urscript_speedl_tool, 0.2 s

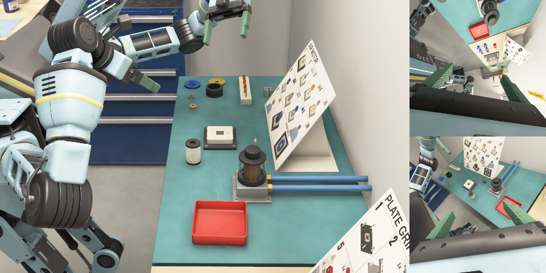R -160 493 1035, 46 68 58, 73 9 -68, 110. L 49 516 1334, -15 63 -76, 83 -34 -44, 110. Base. Camera 925, -1 53 85, 100 1 0

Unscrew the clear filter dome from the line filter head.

speedl(in_tool([0.000, 0.000, 0.000, 0.00, 0.00, 0.00]), a=5) # right
rq_move(0) # right
speedl(in_tool([0.032, -0.014, 0.124, -0.37, 0.24, 0.40]), a=5) # left
rq_move(16) # left
set_base([0.000, 0.000, 0.00])
